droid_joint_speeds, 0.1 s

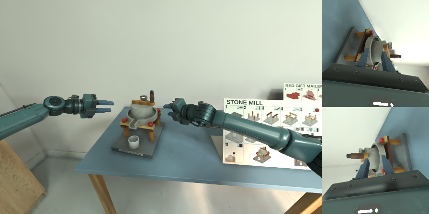R joints 81 32 -81 97 -142 35 -65, 618 11 206, 73 60 -33, 1 -49 -87, 36. L joints 77 67 -75 85 131 -34 16, 623 313 209, 70 -63 -34, -4 -51 86, 36. Torso joints 278. Base. Camera 121 7 476, 89 7 -45, 8 -100 0

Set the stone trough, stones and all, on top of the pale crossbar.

done
